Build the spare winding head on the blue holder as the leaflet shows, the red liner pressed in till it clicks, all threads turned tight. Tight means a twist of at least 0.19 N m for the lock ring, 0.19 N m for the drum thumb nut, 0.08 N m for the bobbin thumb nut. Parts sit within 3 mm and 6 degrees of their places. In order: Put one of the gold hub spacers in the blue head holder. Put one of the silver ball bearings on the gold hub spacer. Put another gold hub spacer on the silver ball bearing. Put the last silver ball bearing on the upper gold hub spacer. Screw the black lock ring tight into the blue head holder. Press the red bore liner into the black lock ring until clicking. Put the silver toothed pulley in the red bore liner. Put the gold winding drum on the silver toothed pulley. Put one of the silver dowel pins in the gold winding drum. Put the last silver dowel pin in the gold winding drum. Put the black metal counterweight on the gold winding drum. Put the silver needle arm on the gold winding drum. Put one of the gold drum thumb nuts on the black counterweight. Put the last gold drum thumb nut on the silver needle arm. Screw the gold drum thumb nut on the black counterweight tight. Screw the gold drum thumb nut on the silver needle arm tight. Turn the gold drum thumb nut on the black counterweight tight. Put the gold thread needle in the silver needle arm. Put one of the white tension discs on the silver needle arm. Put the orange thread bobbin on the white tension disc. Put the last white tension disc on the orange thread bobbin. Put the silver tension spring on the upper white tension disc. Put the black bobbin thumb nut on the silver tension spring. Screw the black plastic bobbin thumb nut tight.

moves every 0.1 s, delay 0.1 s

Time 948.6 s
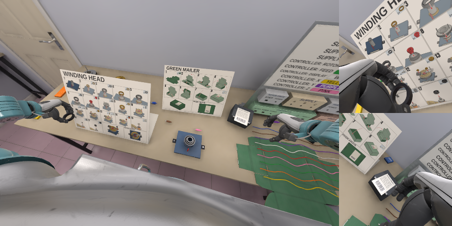C554 R609609301500600500525500597057t515511624i524583625m506583625e634540213 L373615327500600500516500401042t516481624i524423625m506424625e368517252 E514555

B494440500
B494445500
B495451500
B496457500
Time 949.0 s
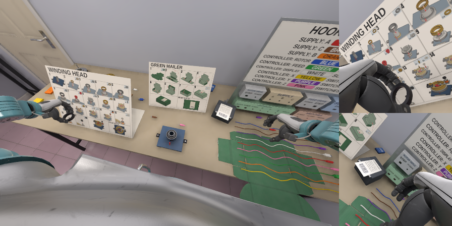C554 R609609301500600500525500597057t515511624i524583625m506583625e633540213 L373615327499600500516500401042t516481624i524423625m506424625e368517252 E514555

B497464501
B497472501
B498480500
B499489500
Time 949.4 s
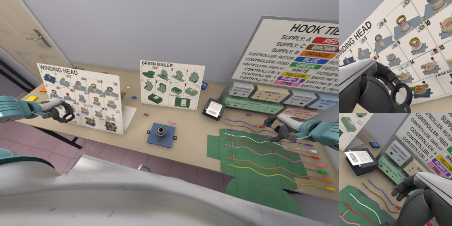C554 R609609301500600500525500597057t515511624i524583625m506583625e633540213 L373615327499600500516500401042t516481624i524423625m506424625e368517252 E514555

hold
hold
hold
hold
